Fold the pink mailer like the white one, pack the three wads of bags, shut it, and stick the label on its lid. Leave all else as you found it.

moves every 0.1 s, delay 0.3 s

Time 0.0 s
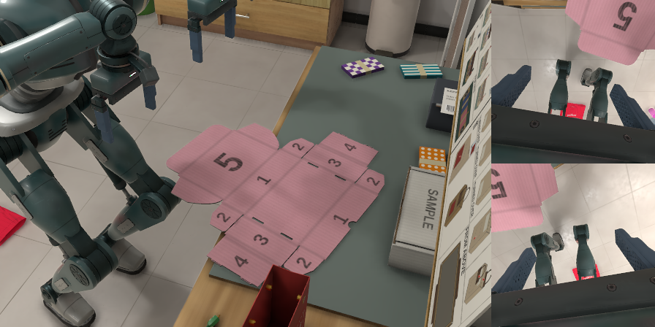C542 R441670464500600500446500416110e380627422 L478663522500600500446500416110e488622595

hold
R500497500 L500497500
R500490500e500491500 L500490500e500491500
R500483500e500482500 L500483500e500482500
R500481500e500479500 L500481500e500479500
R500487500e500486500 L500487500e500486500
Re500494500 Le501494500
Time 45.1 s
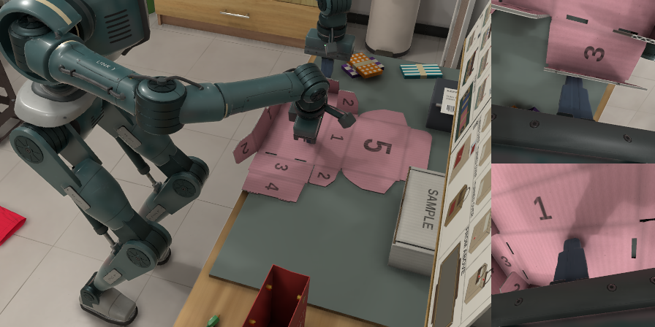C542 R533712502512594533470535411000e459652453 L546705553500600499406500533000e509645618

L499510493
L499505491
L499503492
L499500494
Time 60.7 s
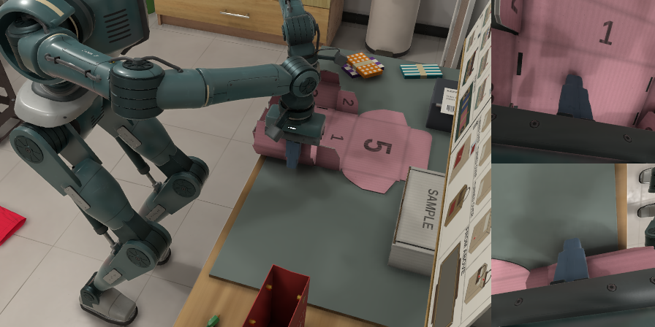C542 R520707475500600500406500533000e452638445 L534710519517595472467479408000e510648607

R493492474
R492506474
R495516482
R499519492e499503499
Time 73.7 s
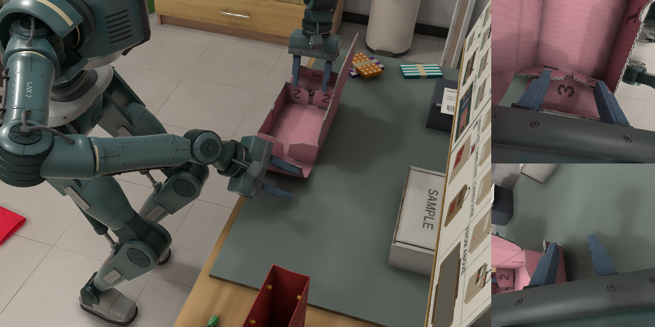C542 R520702458580558516473557422040e409651420 L534697536496598483406501533060e510643615

R511493534507499498500
R511495533503499500500
R510499530495499502500
R509503525485500506500e535493514
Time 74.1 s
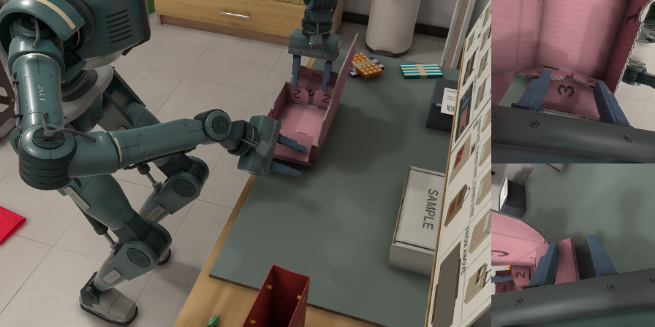C542 R525699472582555518474563427040e417654422 L534697536496598483406502533060e510643615

R507507519477500508500e539486517
R505511512472499510497
R502515505470500511490
R501516501473500510469
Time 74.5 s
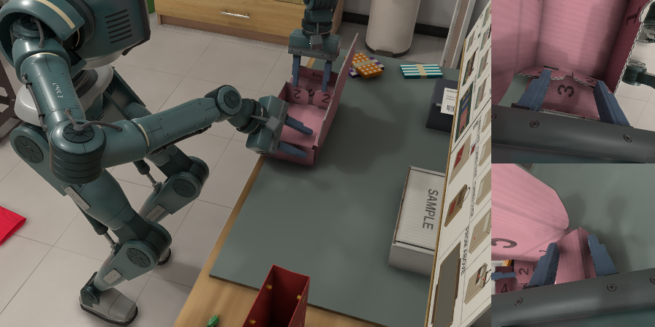C542 R529698484579560512472552420041e428655427 L534697536496598483406502533060e510643616

R501517502478499509500
R501516501486498507500
R500517499492499505500
R499518497
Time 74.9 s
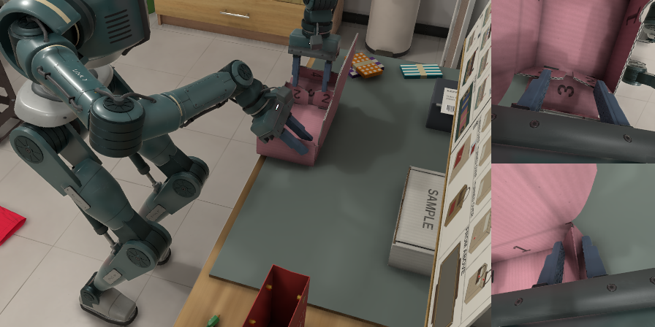C542 R529702484570569484467512407022e443649435 L534697536496598483406502533060e510643615

R499518496
R499517497502498503500 L500508501501500502500
R499516497
R499518497
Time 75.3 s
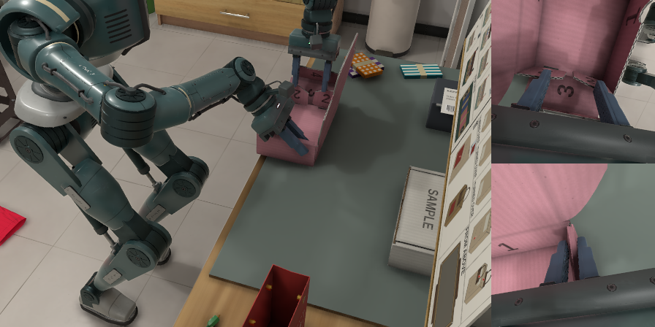C542 R528703483568569475466499406013e448648439 L533697536496598483406502533060e510643615

R499521497500500503497
R500521497
R500523497
R500522498
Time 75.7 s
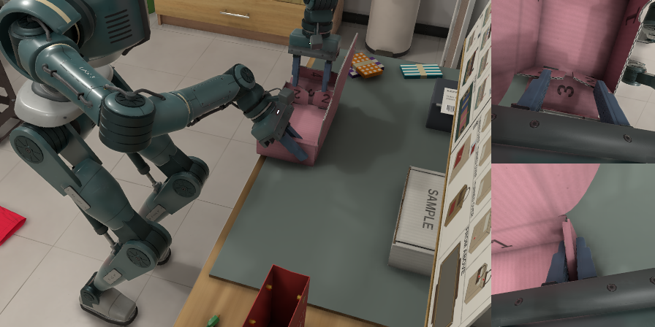C542 R528707483568570477468500405011e447649439 L533697536495598483406501533060e510644615

L500508500
hold
R500519497
hold
